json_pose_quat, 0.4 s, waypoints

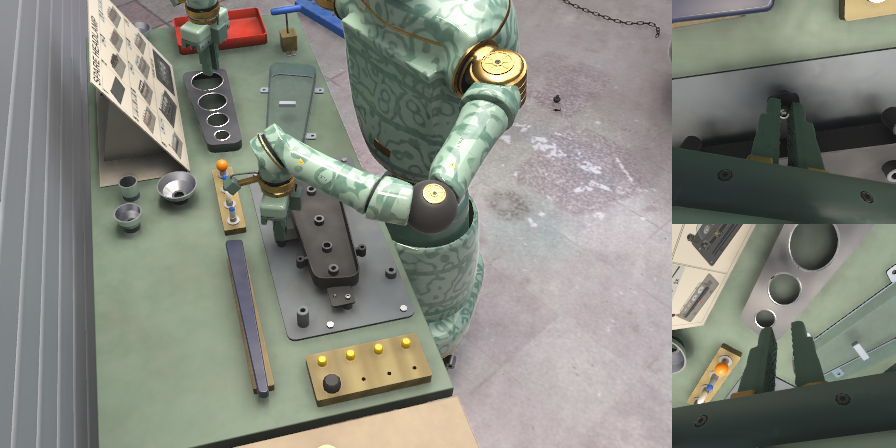R 422 -283 173, 0 0 -100, -91 -40 0, 15. L 525 113 43, 0 0 -100, -71 -70 0, 8. Base. Camera 1057 946 1083, -44 -54 -72, -78 62 0
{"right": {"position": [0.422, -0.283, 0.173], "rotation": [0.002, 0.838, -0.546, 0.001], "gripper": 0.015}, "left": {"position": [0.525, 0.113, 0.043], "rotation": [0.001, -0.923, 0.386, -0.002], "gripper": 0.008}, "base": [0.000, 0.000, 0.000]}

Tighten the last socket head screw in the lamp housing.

{"right": {"position": [0.421, -0.282, 0.173]}, "left": {"position": [0.525, 0.114, 0.044], "rotation": [0.000, -0.708, 0.706, -0.002], "gripper": 0.000}}
